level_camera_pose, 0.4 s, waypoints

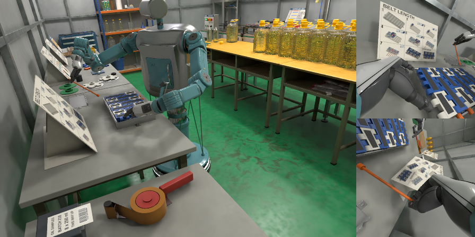R -606 335 1267, -52 82 -24, 42 0 -91, 0, tips 16 36 124, 16 53 126, 7 45 66. L -218 439 1007, -36 53 77, 91 0 42, 72, tips 15 12 123, 15 -106 124, 6 -44 74. Base. Camera 1365, -3 43 90, 100 8 0
R349584567448582476542500409000t500500500i500500500m500500500 L446610502464553577591500542072t500500500i500500500m500500500 B500500500

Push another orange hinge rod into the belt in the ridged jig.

R352590561448582476542500409000t501506498i500494498 Lm500501500
